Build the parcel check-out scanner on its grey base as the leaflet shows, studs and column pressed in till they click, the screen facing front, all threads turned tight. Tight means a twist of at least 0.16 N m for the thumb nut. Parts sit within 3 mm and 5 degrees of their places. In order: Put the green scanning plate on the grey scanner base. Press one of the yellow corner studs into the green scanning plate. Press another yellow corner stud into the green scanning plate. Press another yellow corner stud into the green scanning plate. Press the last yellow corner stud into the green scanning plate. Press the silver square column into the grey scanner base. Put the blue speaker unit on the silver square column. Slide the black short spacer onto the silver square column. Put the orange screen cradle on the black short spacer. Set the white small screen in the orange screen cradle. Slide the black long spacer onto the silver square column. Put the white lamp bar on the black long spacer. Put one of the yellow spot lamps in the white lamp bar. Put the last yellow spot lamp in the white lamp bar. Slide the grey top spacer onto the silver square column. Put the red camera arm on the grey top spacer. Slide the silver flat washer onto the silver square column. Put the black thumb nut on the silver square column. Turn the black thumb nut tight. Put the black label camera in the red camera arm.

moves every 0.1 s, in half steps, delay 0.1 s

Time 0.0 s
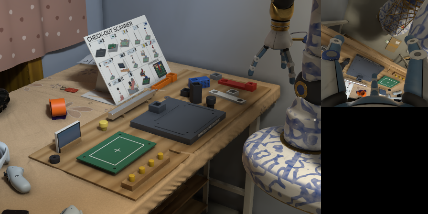C525 R596646635500600500448500415142t500418647i571541647m429541647e609544566

hold
Rt500498499i502501499m498501499
Rt500490495i509505495m491505495
Rt500481488i518510489m482510489
Rt500476483i521512484m479512484
Rt500481485i517510486m483510486
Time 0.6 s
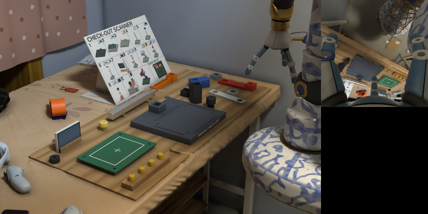C525 R596646635500600500448500415142t500404639i583548640m417548640e609544566

Rt500491491
hold
hold
hold
R492496498
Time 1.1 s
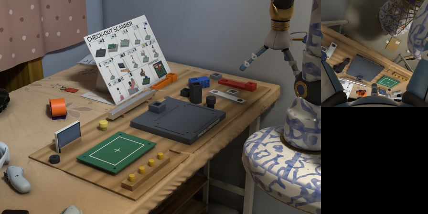C525 R596646635500600500448500415142t500392627i596555629m404555629e609544566

R479494496
R453494491
R425496484502500499500
R399502478
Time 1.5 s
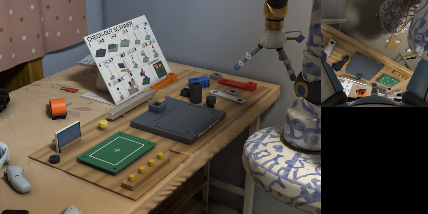C525 R589645634500600500448500415142t500392627i596555629m404555629e609544565

R383510474502502499500
R375520474502502499500
R374524472503502501500
R375528474503500501500
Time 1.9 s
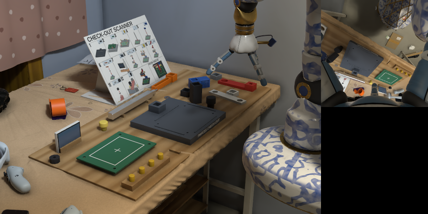C525 R565648629503600502447503415142t500392627i596555629m404555629e604544569

R375530474504500500500
R374534472
R377534473503502501500
R375536474504502500500
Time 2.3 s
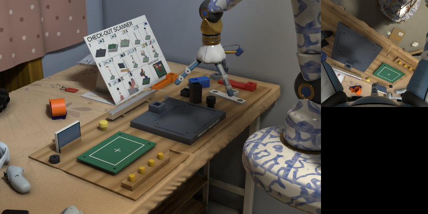C525 R539655624504600504446505416142t500392627i596555629m404555629e591547577

R375538474
R377540473504500500500
R378542475
R381546475505502501500
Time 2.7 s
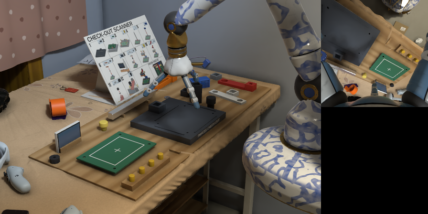C525 R514662619506600506446509416142t500392627i596555629m404555629e573554584

R381548475
R384554476503500501500
R389560477503500501500
R399570478
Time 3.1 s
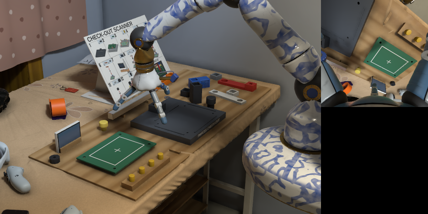C525 R489673614507599508445511417142t500392627i596555629m404555629e554568587

R415574483504500502500
R438572490
R462560495
R483538499
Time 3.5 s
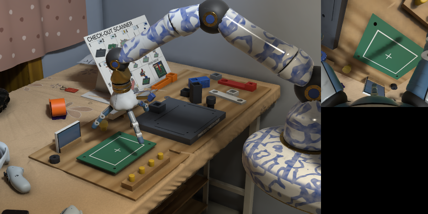C525 R473688611508599509444512418142t500392627i596555629m404555629e539586587

R494520501
hold
R501502502
hold
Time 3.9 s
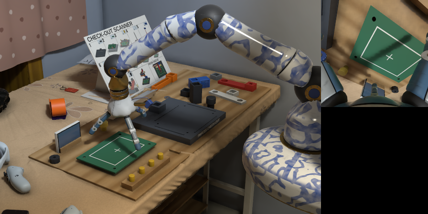C525 R471691611507599509444512418142t500392627i596555629m404555629e536590587

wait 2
R502504499
R502510499
R503520498
R503530498
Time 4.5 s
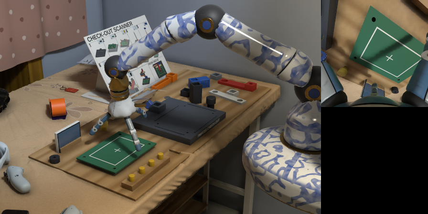C525 R472692611507599509444512418142t500392627i596555629m404555629e536590587

R502534496
R501532497t500503503i497498502m503498502
R500524500t500509508i491495506m509495506
R501514502t500512510i489494508m511494508
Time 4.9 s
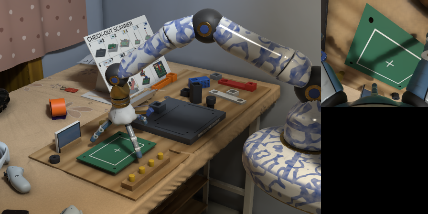C525 R472699610507599509444512418142t500392628i595555629m405555629e534593587

Rt500506505i490494507m510494507
Rt500506504i497498502m499500499
Rt500501501i499499501m502499501
Rt500504502i495498503m506497504
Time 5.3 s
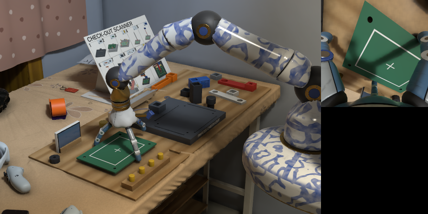C525 R472701610506599509444511418142t500403637i587549635m412550634e534594587

Rt500507503i490495506m512494507
Rt500508503i488494507m513493507
Rt500506503i488494507m512494507
hold
hold
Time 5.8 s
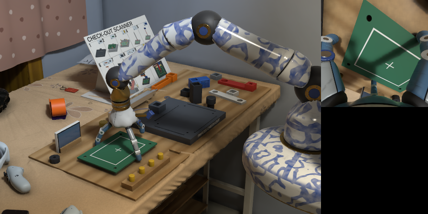C525 R472701610506599509444511418142t500411641i587547636m414546636e534594588

hold
hold
R500496500
R503488501
R510472508
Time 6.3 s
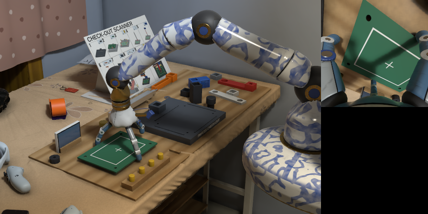C525 R472700610506599509444511418142t500412642i586546637m414546636e534594588

R518456519
R536448537
R551446551502500499500i489498505
R564450562t500499499m510498505
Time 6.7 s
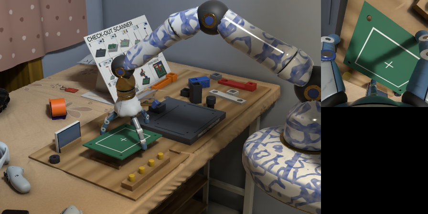C525 R478692616506599510444512418142t500412642i586546637m414545637e538587589

R571458569502500496500i490498505
R576466574
R577472575502502496500t500501501i489498506m511498506
R577474575t500501501
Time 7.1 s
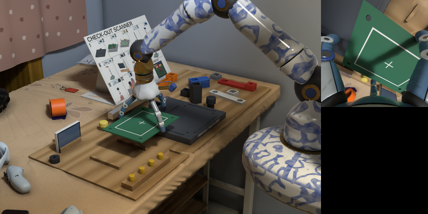C525 R493684630507599512445514418142t500411641i586546637m414545637e548577594

R575478576503500498500
R577482575503500498500i489498505m511498505
R577488575502500496500t500493497i496502502m504502502
R577494575
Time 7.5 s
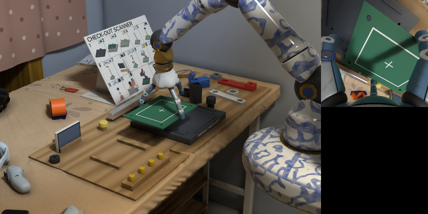C525 R509680646509599514445517418142t500412642i586546637m414545637e558571599

R574504575501500497500i495502502m505502502
R569520569503502498500i493501503m507501503
R560538558m508501504e507514528
R542548540i492500504m509500504e498520524
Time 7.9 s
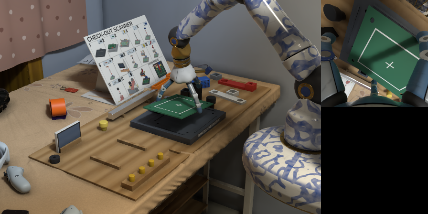C525 R525682660510598515445519419142t500405639i586549636m414548636e564570606

R525546522i491499505m509499505
R511532510i490499505m510498505
R502516503i489498505m510498505
Ri489498506m511498506
